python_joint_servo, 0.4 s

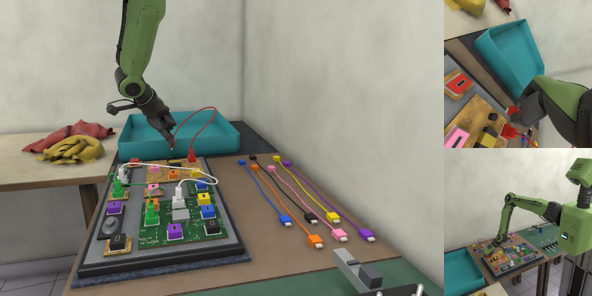R joints -62 100 107 -45 90, 338 -548 101, -13 -48 -87, 99 -14 -7, 7, tips 16 32 125, 15 62 126, 7 45 63, -10 43 56. Torso joints 772. Base. Camera -525 -491 359, 92 -23 -32, -25 -97 -1
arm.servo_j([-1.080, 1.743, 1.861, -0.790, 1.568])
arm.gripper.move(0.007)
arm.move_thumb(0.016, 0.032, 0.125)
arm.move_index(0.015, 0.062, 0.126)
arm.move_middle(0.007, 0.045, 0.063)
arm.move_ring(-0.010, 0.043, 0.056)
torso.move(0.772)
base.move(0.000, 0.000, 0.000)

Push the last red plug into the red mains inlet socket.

arm.servo_j([-1.011, 1.673, 2.054, -0.905, 1.305])
arm.gripper.move(0.000)
arm.move_thumb(0.017, 0.044, 0.121)
arm.move_index(0.017, 0.051, 0.122)
